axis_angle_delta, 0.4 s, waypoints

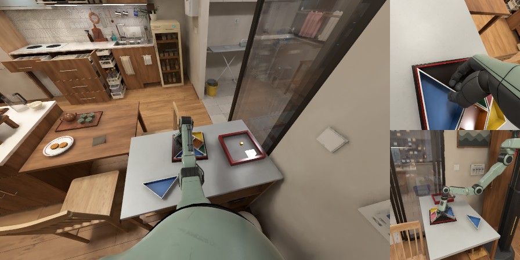R 662 214 48, -19 -34 -92, 45 80 -39, 13, tips 19 40 148, 30 72 149, 8 72 149, -13 48 76. Base. Camera 109 16 848, 68 14 -72, 20 -98 0

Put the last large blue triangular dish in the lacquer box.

position: -2.2 0.6 2.5; rotation: 0.67 -0.47 -0.57 0.4; gripper: 1.3; thumb: 0.0 -0.1 0.0; index: 0.0 0.0 0.0; middle: 0.0 0.1 0.0; ring: 0.0 0.0 0.3
base: 0.0 0.0 0.0
